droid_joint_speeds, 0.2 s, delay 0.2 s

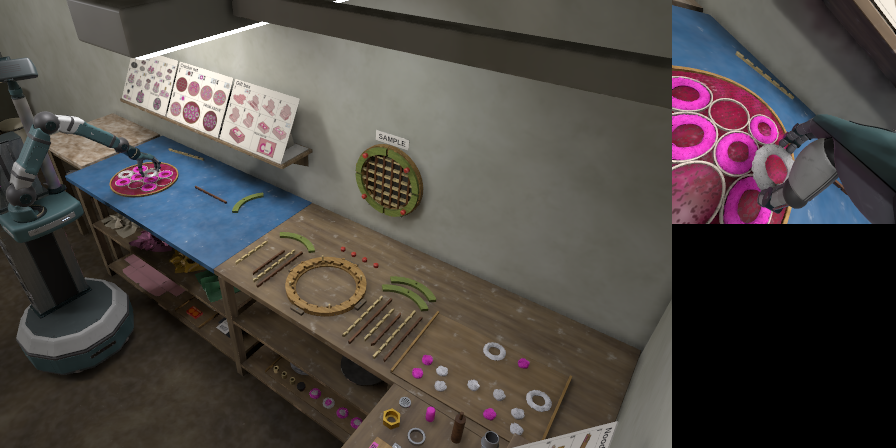R joints -88 31 102 10 0, 65 603 88, 0 0 -100, 3 100 0, 66, tips 15 7 124, 24 88 126, 7 88 125. Torso joints 514. Base. Camera 2316 -470 1393, -53 61 -59, 76 65 -1

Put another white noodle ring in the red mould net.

[-0.27, 0.34, -0.47, 0.12, 0.02, 0.47, 0.000, 0.000, 0.000, 0.000, 0.000, 0.000, 0.000, 0.000, 0.000, 0.000, 0.000, 0.000, 0.00]
